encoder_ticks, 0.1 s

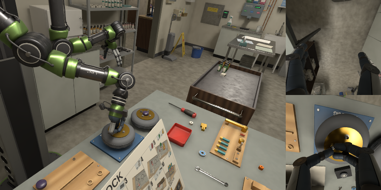R joints -38 35 42 -33 -96 -58, 542 73 79, 1 3 -100, -17 99 3, 0, tips 0 -8 129, 12 10 131, -12 4 129. L joints 63 -8 118 -43 -111 -86, 167 551 193, 4 13 -99, -98 17 -1, 126, tips 0 75 145, 12 -74 147, -12 -74 147. Torso joints 845. Base. Camera 879 -457 648, -35 79 -50, 88 46 12
1610,2445,2524,1667,959,1383,0,0,-8,129,12,10,131,-12,4,129,2764,1961,3396,1562,790,1073,126,0,75,145,12,-74,147,-12,-74,147,845,0,0,2048

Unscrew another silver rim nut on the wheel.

1593,2342,2691,1592,1135,1027,0,0,-3,126,12,3,127,-12,4,128,2764,1961,3396,1562,790,1073,126,0,75,145,12,-74,147,-12,-74,147,845,0,0,2048
